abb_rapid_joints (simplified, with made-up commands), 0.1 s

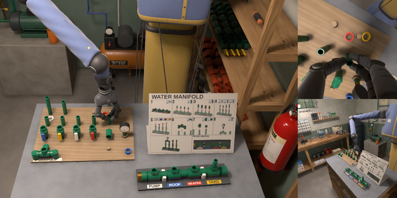R joints 87 48 -124 112 -55 -13 31, 601 -287 886, -2 5 -100, -49 87 5, 6, tips 0 -14 175, 15 15 176, -15 15 177. Torso joints 915. Base. Camera 1747 -44 2092, -73 -3 -68, -8 100 5
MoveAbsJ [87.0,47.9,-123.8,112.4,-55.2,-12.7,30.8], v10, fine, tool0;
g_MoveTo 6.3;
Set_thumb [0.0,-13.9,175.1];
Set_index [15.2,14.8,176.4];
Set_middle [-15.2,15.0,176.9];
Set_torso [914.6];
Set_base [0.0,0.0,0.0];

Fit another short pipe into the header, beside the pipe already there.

MoveAbsJ [87.7,48.3,-123.4,113.2,-56.0,-12.4,31.3], v50, fine, tool0;
g_MoveTo 0.0;
Set_thumb [0.0,-1.3,169.5];
Set_index [15.2,5.5,172.9];
Set_middle [-15.2,4.6,172.9];
